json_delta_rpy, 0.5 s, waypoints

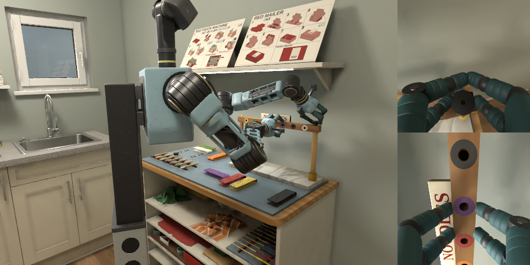R 600 184 1146, 86 50 1, 1 0 -100, 21, tips 19 -18 131, 19 19 131, -19 19 131, -19 -18 131. L 699 37 1191, 75 17 -64, 23 -97 0, 0, tips 19 9 125, 19 -1 122, -19 -20 130, -19 19 130. Base. Camera -85 -911 1368, 25 95 -20, 96 -26 -2

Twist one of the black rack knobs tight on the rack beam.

{"right": {"position": {"x": 0.3, "y": -0.1, "z": -4.2}, "rotation": {"roll": -0.3, "pitch": 0.3, "yaw": 0.0}, "grip": 0.05, "thumb": {"thumb_x": 0.0, "thumb_y": 31.2, "thumb_z": -16.2}, "index": {"index_x": 0.0, "index_y": -44.8, "index_z": -32.0}, "middle": {"middle_x": 0.0, "middle_y": -45.1, "middle_z": -32.0}, "ring": {"ring_x": 0.0, "ring_y": 45.9, "ring_z": -38.0}}, "left": {"position": {"x": -1.5, "y": -6.1, "z": -1.0}, "rotation": {"roll": 0.3, "pitch": 0.8, "yaw": -44.6}, "grip": 0.10, "thumb": {"thumb_x": 0.0, "thumb_y": 10.6, "thumb_z": 4.5}, "index": {"index_x": 0.0, "index_y": -14.4, "index_z": 6.3}, "middle": {"middle_x": 0.0, "middle_y": 10.0, "middle_z": -3.1}, "ring": {"ring_x": 0.0, "ring_y": -9.8, "ring_z": -3.0}}, "base": {"forward": 0.0, "left": -0.1, "turn_left": 0.0}}
